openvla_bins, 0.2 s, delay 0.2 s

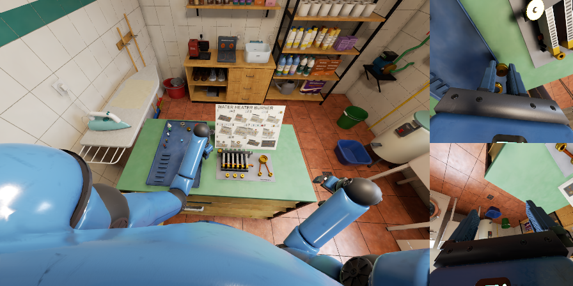R 481 195 608, 30 26 92, -70 -59 40, 94. L -60 72 847, 0 57 82, 73 56 -39, 24. Base. Camera 1717, 0 -57 -82

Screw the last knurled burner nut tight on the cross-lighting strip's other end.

128 128 128 128 128 128 255 128 128 128 128 128 128 0 119 141 105
